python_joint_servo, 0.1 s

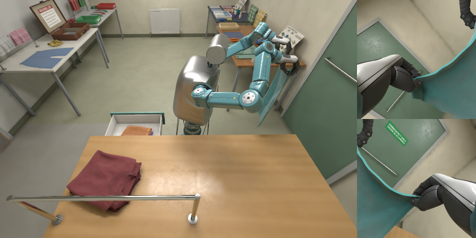R joints 120 26 -61 104 57 -96 60, 528 -72 1319, 46 7 -88, 87 13 47, 0, tips 17 42 123, 20 56 124, 4 53 122. L joints 119 40 -60 109 63 -93 55, 526 154 1321, 46 -6 -88, -88 12 -47, 0, tips 15 -40 123, 21 -54 125, 4 -54 124. Torso joints 279. Base. Camera 176 -1023 1793, -21 66 -72, 96 29 -1
right.servo_j([2.091, 0.454, -1.066, 1.816, 0.994, -1.684, 1.056])
right.gripper.move(0.000)
right.move_thumb(0.017, 0.042, 0.123)
right.move_index(0.020, 0.056, 0.124)
right.move_middle(0.004, 0.053, 0.122)
left.servo_j([2.084, 0.694, -1.040, 1.897, 1.096, -1.621, 0.952])
left.gripper.move(0.000)
left.move_thumb(0.015, -0.040, 0.123)
left.move_index(0.021, -0.054, 0.125)
left.move_middle(0.004, -0.054, 0.124)
torso.move(0.279)
base.move(0.000, 0.000, 0.000)

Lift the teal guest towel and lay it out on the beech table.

right.move_thumb(0.018, 0.057, 0.116)
right.move_index(0.020, 0.044, 0.120)
right.move_middle(0.004, 0.051, 0.122)
left.move_thumb(0.018, -0.058, 0.116)
left.move_index(0.020, -0.042, 0.120)
left.move_middle(0.005, -0.049, 0.122)
